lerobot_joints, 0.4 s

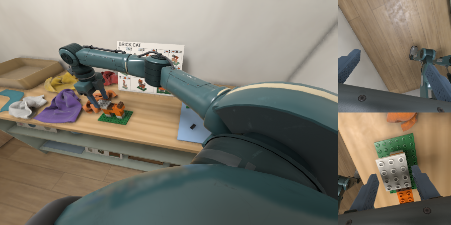R joints 86 11 -79 48 80 -95 2, 611 -108 112, 1 -1 -100, 57 -82 1, 56. L joints 19 103 -6 108 106 -99 16, 336 469 225, 0 0 -100, 0 -100 0, 110. Torso joints 355. Base. Head -44 46. Camera 87 -56 463, 50 -48 -72, -69 -72 0
{"right_j1.pos": 86.4, "right_j2.pos": 11.0, "right_j3.pos": -78.7, "right_j4.pos": 48.4, "right_j5.pos": 79.8, "right_j6.pos": -95.5, "right_j7.pos": 1.6, "right_grip.pos": 51, "left_j1.pos": 19.1, "left_j2.pos": 103.3, "left_j3.pos": -5.9, "left_j4.pos": 107.5, "left_j5.pos": 106.2, "left_j6.pos": -98.9, "left_j7.pos": 15.8, "left_grip.pos": 100, "t1.pos": 354.7, "forward.pos": 0.0, "left.pos": 0.0, "turn_left.pos": 0.0, "pan.pos": -43.9, "tilt.pos": 46.2}

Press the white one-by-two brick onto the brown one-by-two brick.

{"right_j1.pos": 86.5, "right_j2.pos": 24.6, "right_j3.pos": -75.8, "right_j4.pos": 64.6, "right_j5.pos": 81.3, "right_j6.pos": -100.3, "right_j7.pos": 2.5, "right_grip.pos": 42, "left_j1.pos": 19.1, "left_j2.pos": 103.3, "left_j3.pos": -6.0, "left_j4.pos": 107.5, "left_j5.pos": 106.2, "left_j6.pos": -98.8, "left_j7.pos": 15.8, "left_grip.pos": 100, "t1.pos": 354.7, "forward.pos": 0.2, "left.pos": 0.1, "turn_left.pos": 0.0, "pan.pos": -43.8, "tilt.pos": 46.2}
